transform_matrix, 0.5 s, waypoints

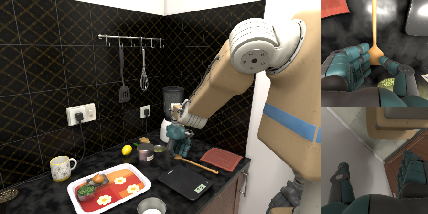R 297 -172 681, 0 0 -100, 0 100 0, 156, tips 0 -96 181, 43 93 184, 14 93 184, -14 93 184, -43 93 184. L 588 367 866, -2 0 -100, -73 68 1, 26, tips 0 27 178, 43 -25 182, 14 -25 182, -14 -25 182, -43 -25 182. Camera -463 468 1451, 96 -1 -28, -1 -100 0
right matrix: -1.000 0.000 -0.002 0.297 0.000 1.000 -0.002 -0.172 0.002 -0.002 -1.000 0.681; gripper: 0.156; thumb: 0.000 -0.096 0.181; index: 0.043 0.093 0.184; middle: 0.014 0.093 0.184; ring: -0.014 0.093 0.184; little: -0.043 0.093 0.184
left matrix: -0.682 -0.731 -0.016 0.588 -0.732 0.682 0.000 0.367 0.012 0.012 -1.000 0.866; gripper: 0.026; thumb: 0.000 0.027 0.178; index: 0.043 -0.025 0.182; middle: 0.014 -0.025 0.182; ring: -0.014 -0.025 0.182; little: -0.043 -0.025 0.182

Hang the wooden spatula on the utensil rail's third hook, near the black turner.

right matrix: -1.000 0.000 -0.001 0.296 0.000 1.000 -0.001 -0.172 0.001 -0.001 -1.000 0.681
left matrix: -0.682 -0.731 -0.016 0.587 -0.732 0.682 0.005 0.368 0.007 0.015 -1.000 0.875; gripper: 0.010; thumb: 0.000 0.011 0.172; index: 0.043 -0.018 0.180; middle: 0.014 -0.018 0.180; ring: -0.014 -0.018 0.180; little: -0.043 -0.018 0.180
